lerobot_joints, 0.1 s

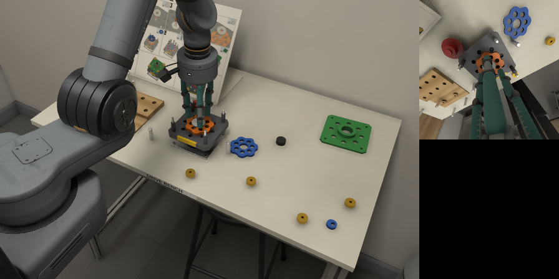R joints 16 -18 37 115 -7 32 -14, 552 -31 93, 0 0 -100, 13 -99 0, 46. Torso joints 844. Base. Camera -147 -461 781, 63 36 -69, 49 -87 0
{"j1.pos": 16.0, "j2.pos": -17.9, "j3.pos": 37.2, "j4.pos": 115.3, "j5.pos": -7.5, "j6.pos": 31.8, "j7.pos": -14.4, "grip.pos": 36, "t1.pos": 844.4, "forward.pos": 0.0, "left.pos": 0.0, "turn_left.pos": 0.0}

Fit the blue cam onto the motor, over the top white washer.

{"j1.pos": 18.5, "j2.pos": -17.1, "j3.pos": 31.9, "j4.pos": 115.2, "j5.pos": -9.2, "j6.pos": 38.1, "j7.pos": -19.3, "grip.pos": 28, "t1.pos": 844.4, "forward.pos": 0.0, "left.pos": 0.0, "turn_left.pos": 0.0}
